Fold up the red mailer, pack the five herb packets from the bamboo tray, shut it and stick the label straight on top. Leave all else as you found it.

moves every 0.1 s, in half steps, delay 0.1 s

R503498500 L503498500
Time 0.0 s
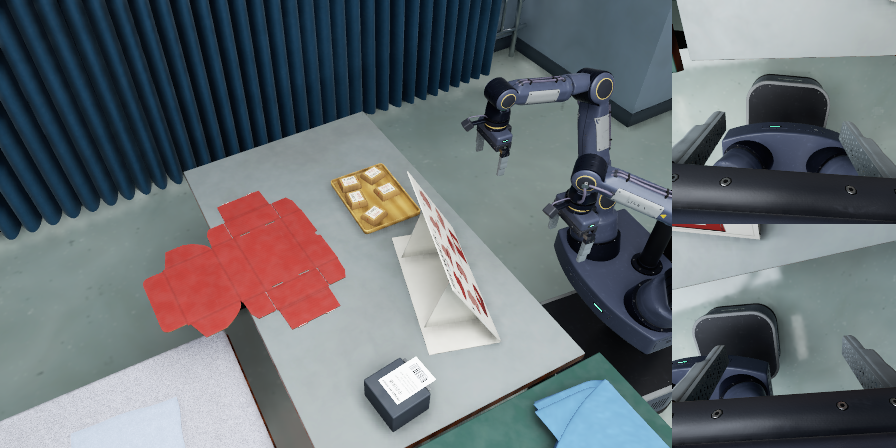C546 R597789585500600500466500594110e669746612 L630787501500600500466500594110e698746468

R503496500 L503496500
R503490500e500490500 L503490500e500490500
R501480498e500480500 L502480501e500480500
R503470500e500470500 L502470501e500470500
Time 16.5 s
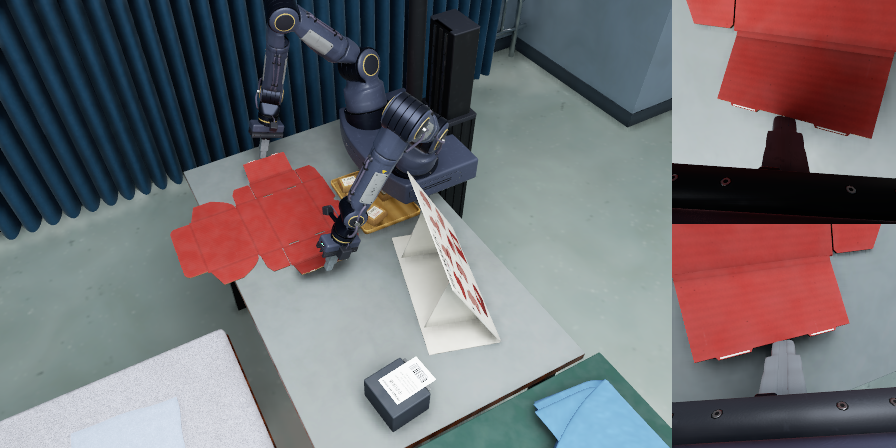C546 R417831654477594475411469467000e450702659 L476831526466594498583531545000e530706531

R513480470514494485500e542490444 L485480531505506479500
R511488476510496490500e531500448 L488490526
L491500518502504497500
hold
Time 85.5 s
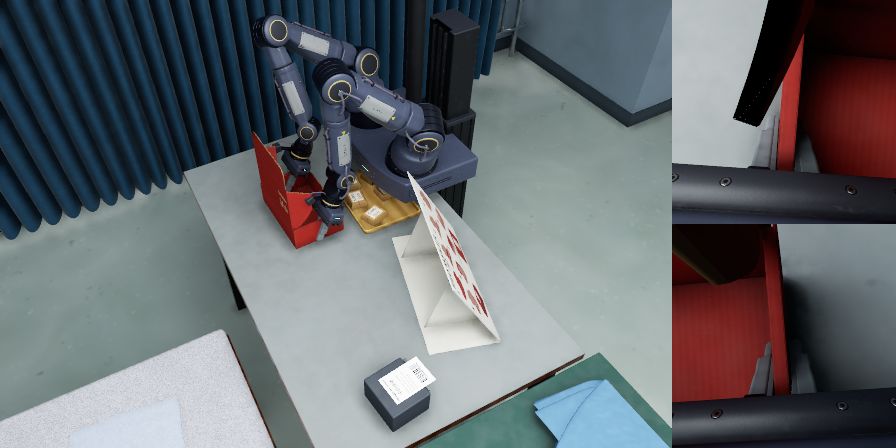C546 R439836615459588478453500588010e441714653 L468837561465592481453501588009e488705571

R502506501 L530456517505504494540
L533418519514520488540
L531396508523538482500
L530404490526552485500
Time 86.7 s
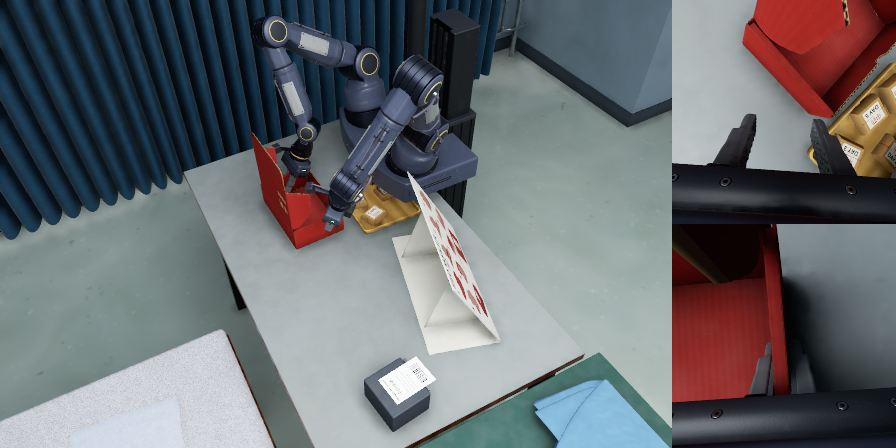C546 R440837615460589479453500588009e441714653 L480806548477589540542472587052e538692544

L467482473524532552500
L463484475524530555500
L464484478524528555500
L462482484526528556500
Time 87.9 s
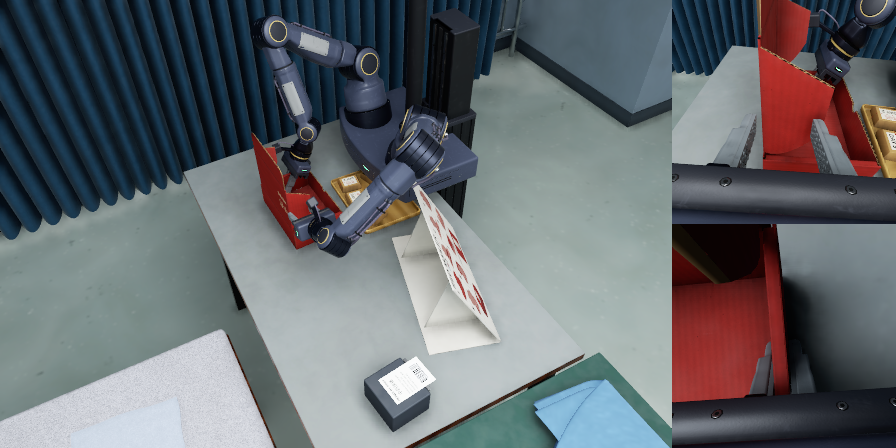C546 R440837615460589479453500588009e441714653 L457798552456535583588502547052e537722518

L474498553500500500460
L474498553500502500460
R504504495504494505500 L474498553500502500460
L482498541
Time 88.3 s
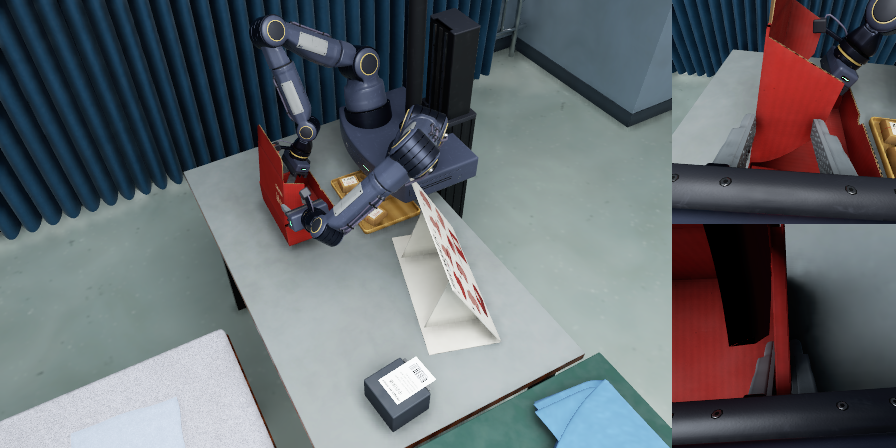C546 R439837616460589477456504590010e439715656 L452799561454535582587502549053e534722518

L487498530
L488500523503508500460
L487502525
L487502525
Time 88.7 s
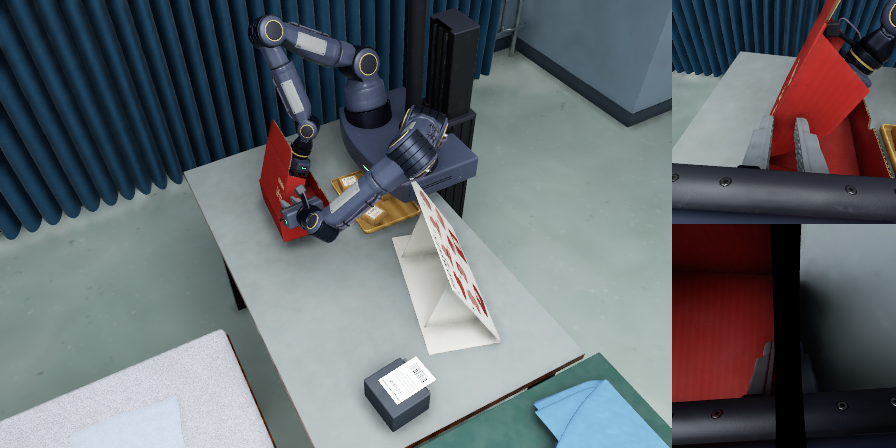C546 R440837617460588474454505589012e438715658 L448798561451535580586502551014e532723518

L486502522
L491504526501508498500
L495502524
hold
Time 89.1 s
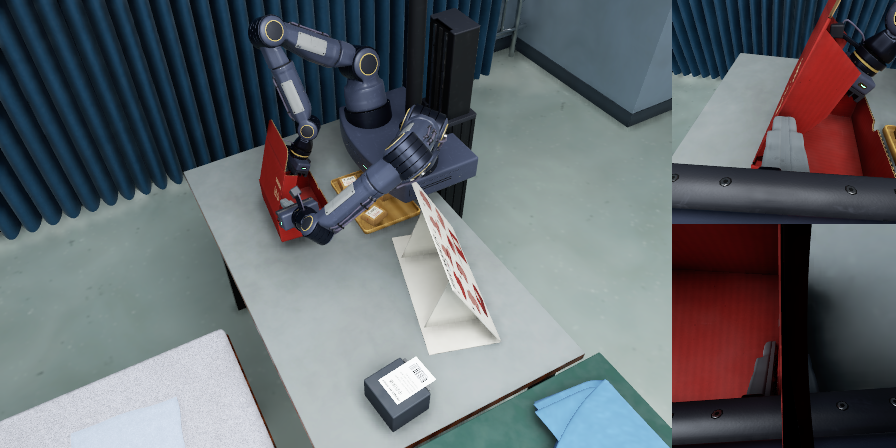C546 R439837617459588475456505590012e438715657 L446798561453534581587502550000e530724518

hold
hold
L508500513
L514500501
L517500490
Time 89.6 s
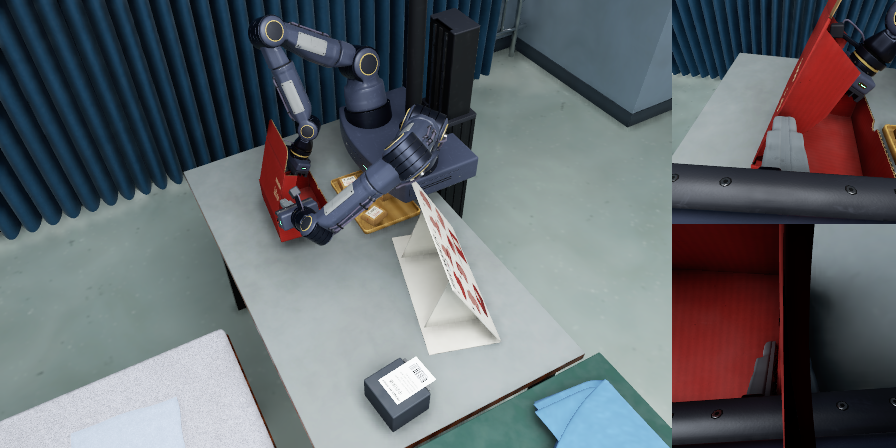C546 R440837616460588475455505589012e438715656 L446798560453535581587502549000e530724518

L519500481
L521498475
L521498471
L522498467
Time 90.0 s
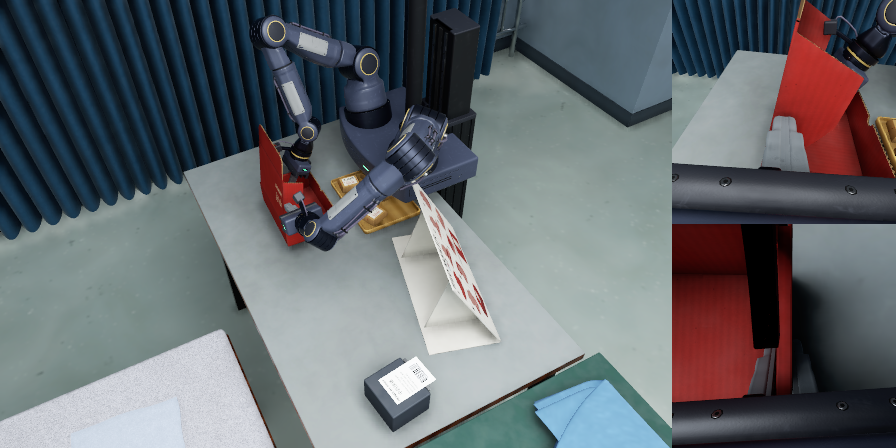C546 R440837615459589478454501589010e440714653 L450798555455534582588501548000e533724517

L523498465500500500540
L523498465500500500540
L521500465500500500540
L514500478500500500540
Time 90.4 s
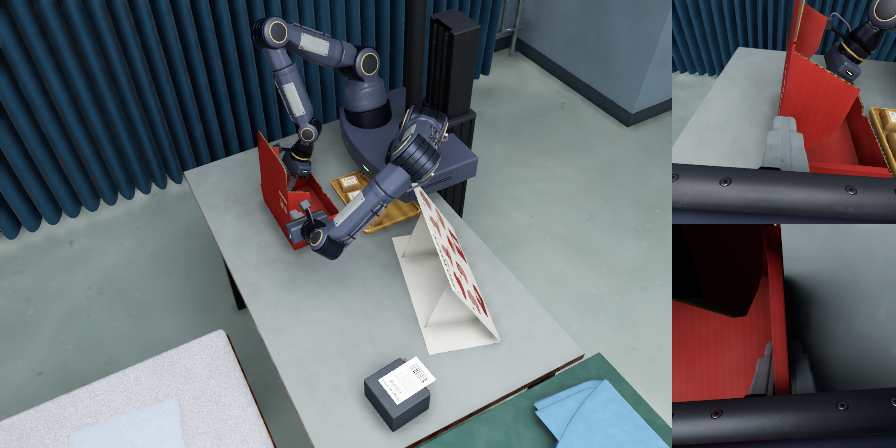C546 R440837615459589479454500589009e441714653 L454798547455534582588501548006e536725517

L506500495500500500540
L502498501500500500532
hold
L500498503
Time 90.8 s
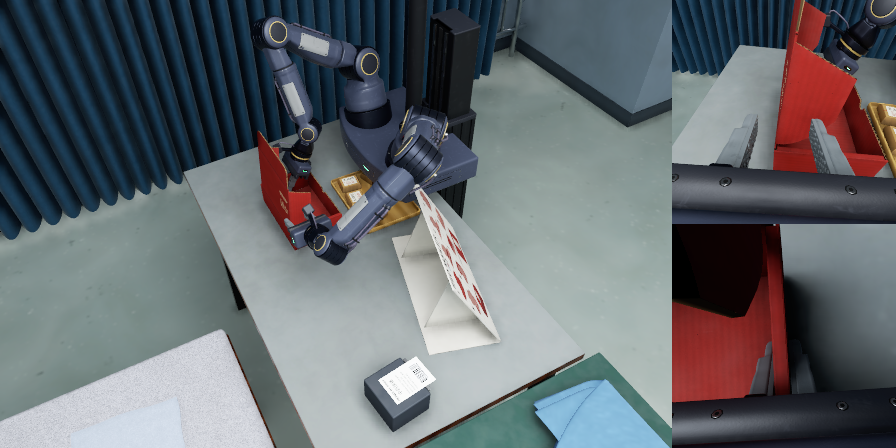C546 R440837615459589479454500589009e441714653 L455798545455534582588501548060e536725516

hold
hold
hold
R498504503499500502515 L544504515480502490520
R501500506 L587512527461502479500
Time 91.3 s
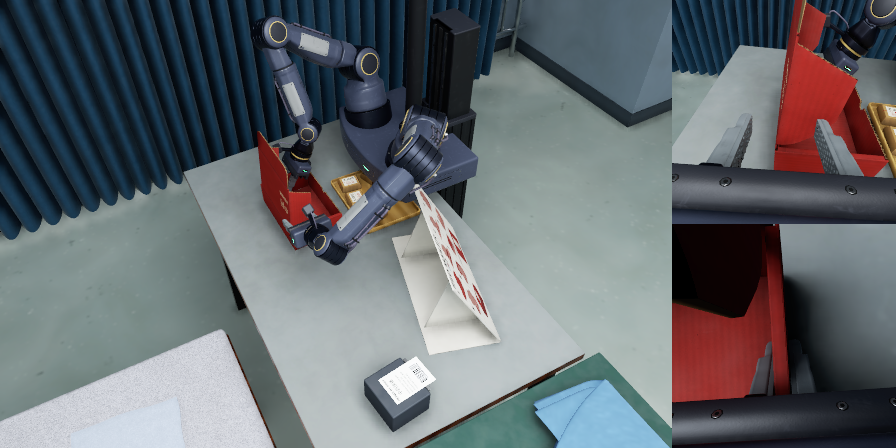C546 R440837615459589479453500589009e441714653 L459799546456539581588501547060e537721518

R516480515502502497500 L591516532452500474500
R535452521503504490540 L571520532452502474500
R536418515495498484540 L558520536453502473500
R530406507483490480540 L549520534453502473500
